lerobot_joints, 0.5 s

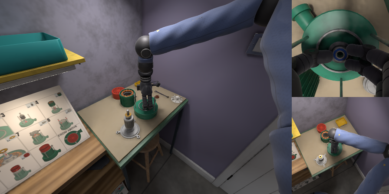R joints 122 28 -118 115 -68 20 -8, 683 -96 66, 0 -1 -100, -100 -4 0, 21, tips 0 -24 159, 15 19 160, -15 19 160. Torso joints 523. Base. Head -8 36. Camera 142 -17 534, 80 -12 -59, -15 -99 0
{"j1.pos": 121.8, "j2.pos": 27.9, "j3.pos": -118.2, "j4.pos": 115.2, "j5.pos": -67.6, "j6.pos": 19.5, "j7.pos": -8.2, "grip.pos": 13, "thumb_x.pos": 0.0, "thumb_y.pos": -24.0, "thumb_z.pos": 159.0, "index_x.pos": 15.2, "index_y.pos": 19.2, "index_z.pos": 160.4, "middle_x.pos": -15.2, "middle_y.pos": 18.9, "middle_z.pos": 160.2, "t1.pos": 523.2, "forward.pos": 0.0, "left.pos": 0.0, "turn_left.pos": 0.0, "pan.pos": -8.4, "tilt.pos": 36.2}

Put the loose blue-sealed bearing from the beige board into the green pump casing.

{"j1.pos": 121.9, "j2.pos": 28.1, "j3.pos": -118.1, "j4.pos": 115.2, "j5.pos": -67.7, "j6.pos": 19.7, "j7.pos": -8.3, "grip.pos": 18, "thumb_x.pos": 0.0, "thumb_y.pos": -28.2, "thumb_z.pos": 159.1, "index_x.pos": 15.2, "index_y.pos": 23.2, "index_z.pos": 160.4, "middle_x.pos": -15.2, "middle_y.pos": 22.9, "middle_z.pos": 160.1, "t1.pos": 523.2, "forward.pos": 0.0, "left.pos": -0.1, "turn_left.pos": 0.0, "pan.pos": -8.3, "tilt.pos": 36.2}
